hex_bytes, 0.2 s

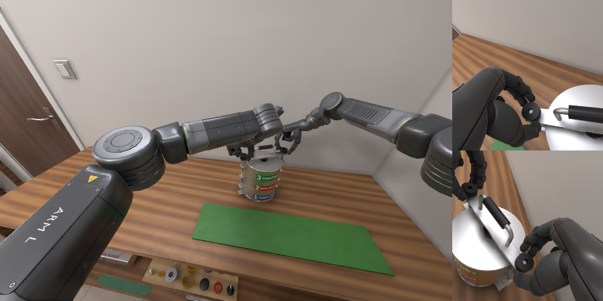R 238 334 520, -17 97 -16, -70 0 72, 31, tips 15 24 125, 24 70 126, 6 70 125, -10 40 66, -22 39 60. L 67 336 475, 17 97 17, 72 0 -69, 30, tips 15 -24 124, 23 -69 126, 7 -69 125, -10 -40 66, -22 -39 59. Base. Head -1 29. Camera 552, 0 55 84, 100 0 0

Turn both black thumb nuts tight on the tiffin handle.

7F080B8007DC803886C448048497F48007CC8008007E68008008008008008008008078027F57E27FE886BF980B7D17F38018267F37F481A7F4800800800800800800800800800800800
